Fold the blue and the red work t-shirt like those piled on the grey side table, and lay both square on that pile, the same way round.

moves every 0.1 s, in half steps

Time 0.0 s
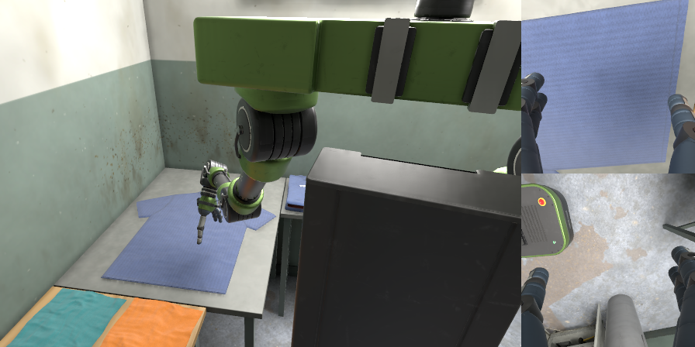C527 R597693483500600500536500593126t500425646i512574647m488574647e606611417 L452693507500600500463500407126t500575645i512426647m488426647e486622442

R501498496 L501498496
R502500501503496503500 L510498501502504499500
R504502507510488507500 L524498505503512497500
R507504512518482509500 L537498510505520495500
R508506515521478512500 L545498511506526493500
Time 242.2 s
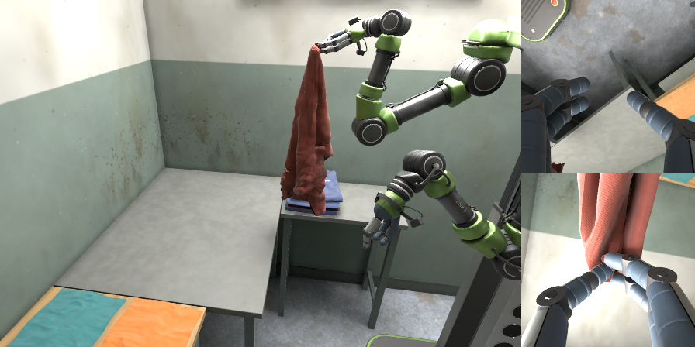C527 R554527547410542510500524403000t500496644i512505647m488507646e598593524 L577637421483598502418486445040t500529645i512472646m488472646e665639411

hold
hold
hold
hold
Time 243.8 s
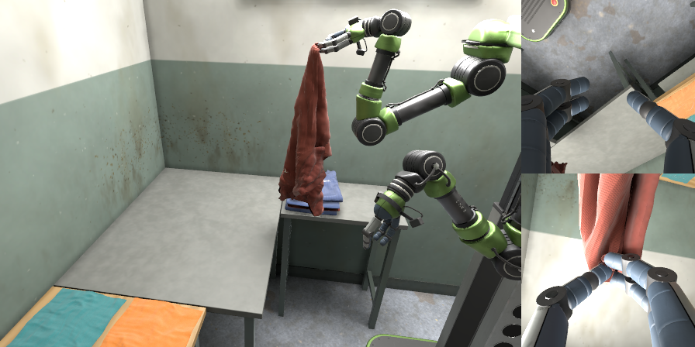C527 R554527547410542510500524403000t500496644i512505647m488507646e598593524 L577637421483598502418486445040t500529645i512472646m488472646e665639411

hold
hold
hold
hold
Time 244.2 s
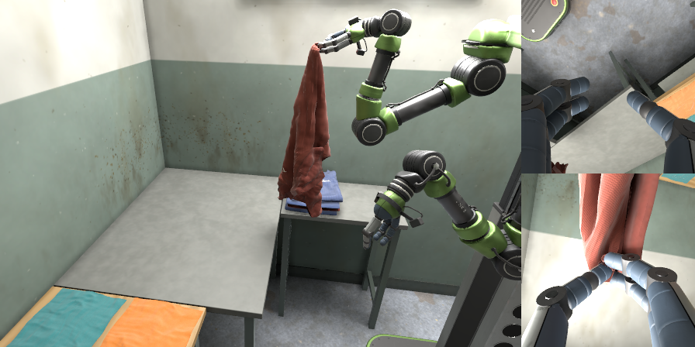C527 R554527547410542510500524403000t500496644i512505647m488507646e598593524 L577637421483598502418486445040t500529645i512472646m488472646e665639411

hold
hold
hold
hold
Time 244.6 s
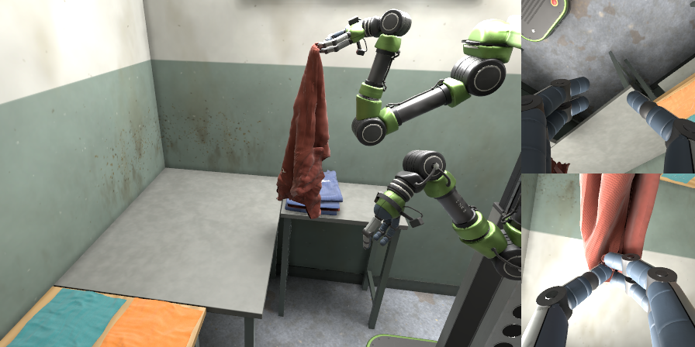C527 R554527547410542510500524403000t500496644i512505647m488507646e598593524 L577637421483598502418486445040t500529645i512472646m488472646e665639411

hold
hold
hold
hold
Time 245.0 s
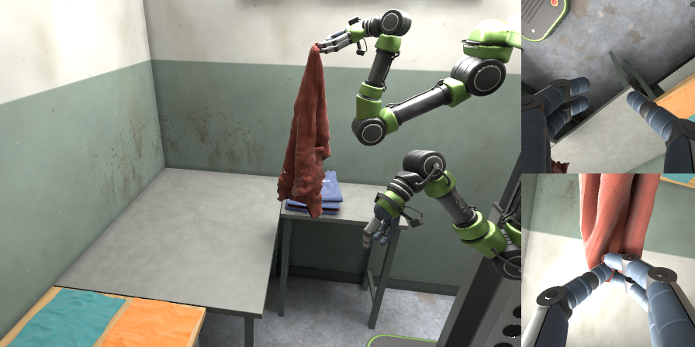C527 R554527547410542510500524403000t500496644i512505647m488507646e598593524 L577637421483598502418486445040t500529645i512472646m488472646e665639411

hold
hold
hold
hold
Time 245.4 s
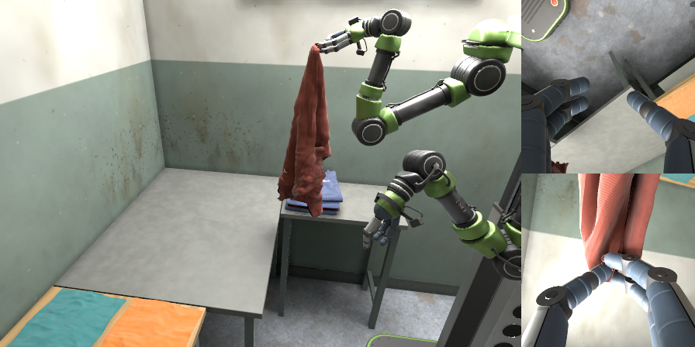C527 R554527547410542510500524403000t500496644i512505647m488507646e598593524 L577637421483598502418486445040t500529645i512472646m488472646e665639411

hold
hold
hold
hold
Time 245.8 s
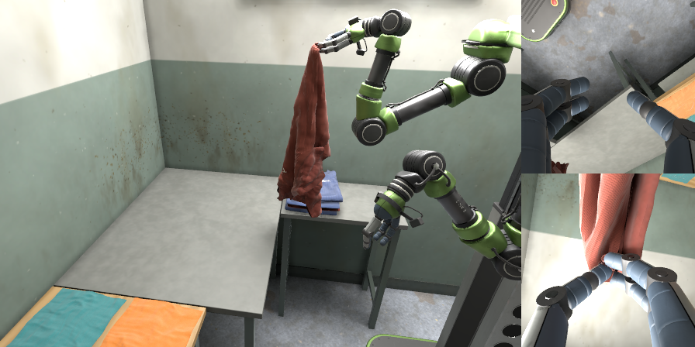C527 R554527547410542510500524403000t500496644i512505647m488507646e598593524 L577637421483598502418486445040t500529645i512472646m488472646e665639411

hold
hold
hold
R502498499 L497504497501492504500t500507500i500493500m500493500
R502496499499498502500 L493510494504484509500t500515500i500485500m500485500
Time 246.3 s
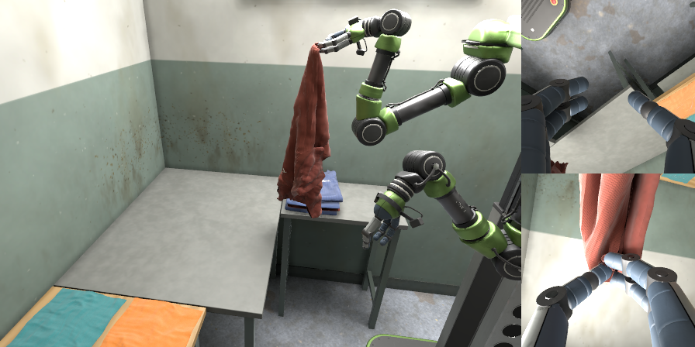C527 R554527547410542510500524403000t500496644i512505647m488507646e598593524 L577637421482598502419486443046t500532645i512469646m488469646e666639411

R501494496 L488516490505476512500
R500492494499496502500 L487518488504472516500
R498490491499494504500 L485518485503470518500
R496490491499492504500 L483518485503470519500i500498500
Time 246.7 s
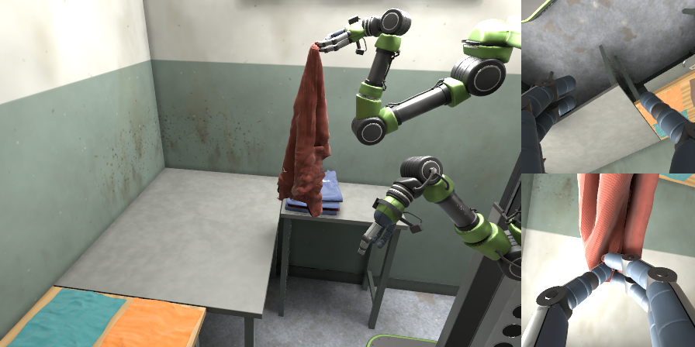C527 R553526546409541508502523403000t500496644i512505647m488507646e598593524 L574640419474597501430481431069t500544645i512458646m488458646e668639410

R496490491499492504500 L482518482505470520500
R497488489499492504500 L480516482504470522500
R496486486498490506500 L481516480504470524500
R494484486498490506500 L481516480503470528500
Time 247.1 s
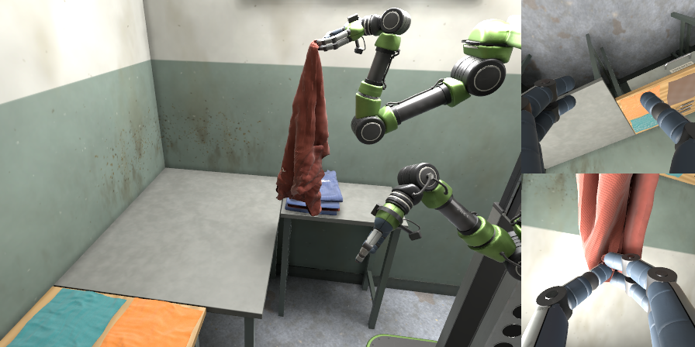C527 R552525544408539504506523403000t500496644i512505647m488507646e598592525 L570643416463593498444476421069t500544645i512457647m488457646e672639409

R494482484498488508500 L479514479502472530500
R495482482498486508500 L479514478501474532500
R495480480496486507500 L479512478501474534500
R494480477496484507500 L481510478501476534500
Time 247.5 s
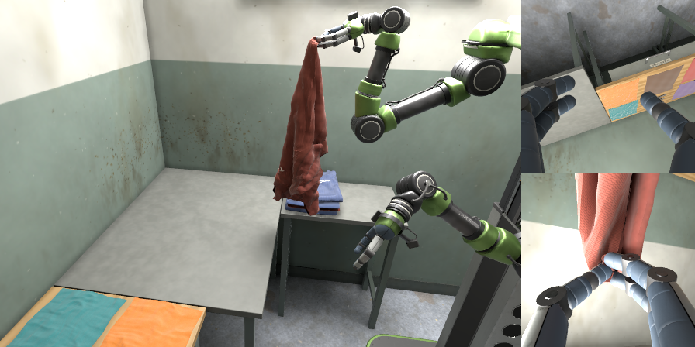C527 R550522541407536497512521403000t500496644i512505647m488507646e597592526 L566645413449585492461469413069t500544645i512457647m488457646e676638408

R494478477496484507500 L481508478502478536500
R494478476496484507500 L481504480502482538500
R494478476496482507500 L482504482501484540500
R495478474496482507500 L485500485499486539500
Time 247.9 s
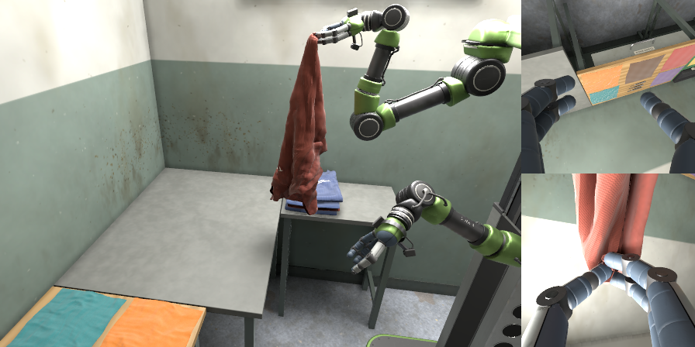C527 R549519537406532488519520404000t500496644i512505647m488507646e596590527 L562646409434574487477464410069t500544645i512457647m488457646e681637406

R497476472496482507500 L487500488499490539500
R497476472496482507500 L488498492501494540500
R498474470496480507500 L488498497501498540500
R500476471496480507500 L492496500503500542500
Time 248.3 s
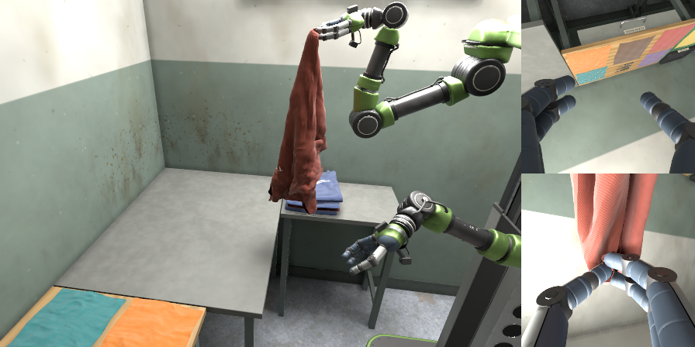C527 R547515532407529478528519406000t500496644i512505647m488507646e596588529 L560645408420558485489461409069t500544645i512457647m488457646e686636404

R500476469496480507500 L495496505503504540500
R502476469496480507500 L499496510503506540500
R505476468494478507500 L501498517504510538500
R507476469494478507500 L504500522504514537500
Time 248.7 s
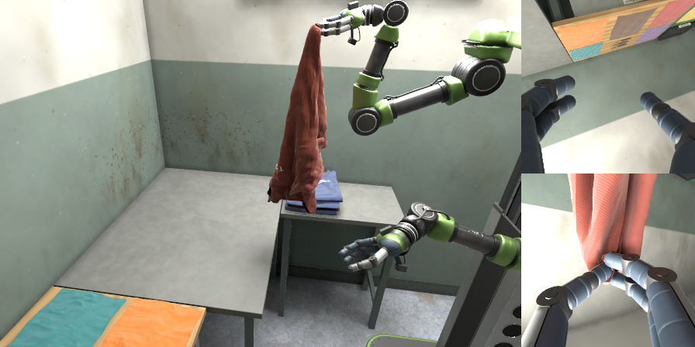C527 R547512527409525467538517409000t500496644i512505647m488507646e595586530 L559645410409540488494461408069t500544645i512457647m488457646e690635401

R507476469494478507500 L507502527505518535500
R509476469494480507500 L512504532507520533500
R509476469495480505500 L517506536508522531500
R511478470495480505500 L520508539511526528500
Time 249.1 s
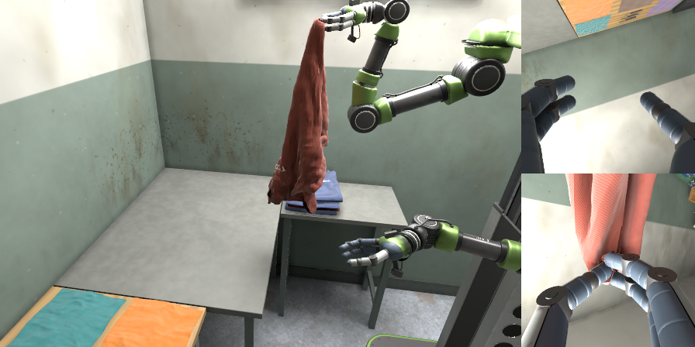C527 R548508522412521457547516413000t500496644i512505647m488507646e594585532 L560645415403524499491463408069t500544645i512457647m488457646e695633399

R513480470495480505500 L523512542512528524500
R513480470495480505500 L527516545512530522500
R514480473495482503500 L533520547514530518500
R514482473497482503500 L535522547512530516500
